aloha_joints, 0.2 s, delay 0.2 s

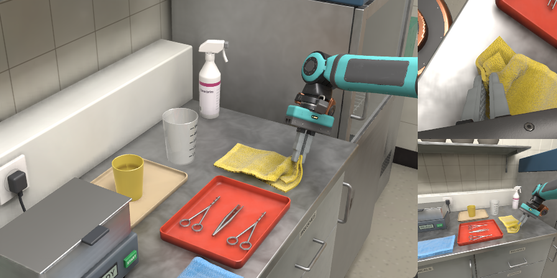R joints 26 -17 124 28 88 15, 424 -60 53, -1 52 -86, 71 60 36, 7. Camera -27 1155 829, 44 -75 -49, -86 -51 1
[0.450, -0.304, 2.169, 0.483, 1.541, 0.262, 0.06]

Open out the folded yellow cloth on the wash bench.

[0.444, -0.322, 2.203, 0.401, 1.485, -0.060, 0.06]
